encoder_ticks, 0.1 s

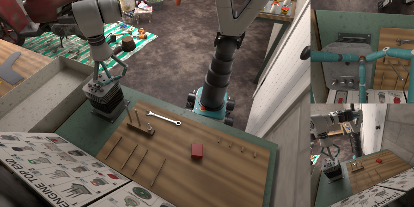R joints 64 81 -55 118 88 -97 -16, 470 -456 149, 0 0 -100, 61 79 0, 17, tips 0 -15 168, 13 8 168, -13 8 168. Torso joints 318. Base. Camera 905 -74 662, -57 -25 -78, -32 94 -7
2779,2966,1418,3392,3055,942,1861,17,0,-15,168,13,8,168,-13,8,168,318,0,0,2048

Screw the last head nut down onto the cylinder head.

2772,2967,1426,3394,3051,943,1441,18,0,-15,167,14,8,168,-13,8,168,318,0,0,2048
